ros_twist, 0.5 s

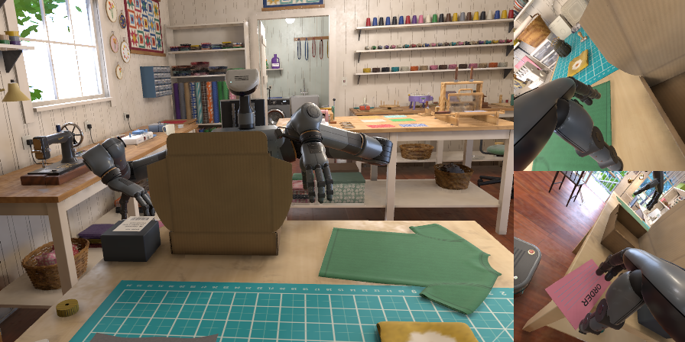R 332 -393 36, 5 3 -100, 33 94 4, 78, tips 17 -1 124, 28 92 125, 6 94 124, -17 94 121. L 544 127 141, 0 0 -100, -100 0 0, 96, tips 17 13 122, 29 -106 123, 6 -107 125, -18 -107 121. Base. Camera 1577 -135 470, -96 11 -24, 12 99 -4

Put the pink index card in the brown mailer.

right_twist: {linear: {x: -0.030, y: -0.060, z: -0.004}, angular: {x: 0.55, y: -0.18, z: -0.11}}
right_gripper: {position: 0.049}
right_thumb: {thumb_x: 0.000, thumb_y: 0.017, thumb_z: -0.001}
right_index: {index_x: -0.001, index_y: -0.027, index_z: -0.001}
right_middle: {middle_x: 0.000, middle_y: -0.025, middle_z: -0.001}
right_ring: {ring_x: 0.001, ring_y: -0.026, ring_z: 0.000}
left_twist: {linear: {x: 0.000, y: 0.000, z: 0.000}, angular: {x: 0.00, y: 0.00, z: 0.00}}
left_gripper: {position: 0.096}
left_thumb: {thumb_x: 0.000, thumb_y: 0.000, thumb_z: 0.000}
left_index: {index_x: 0.000, index_y: 0.000, index_z: 0.000}
left_middle: {middle_x: 0.000, middle_y: 0.000, middle_z: 0.000}
left_ring: {ring_x: 0.000, ring_y: 0.000, ring_z: 0.000}
cmd_vel: {linear: {x: 0.000, y: 0.000}, angular: {z: 0.000}}
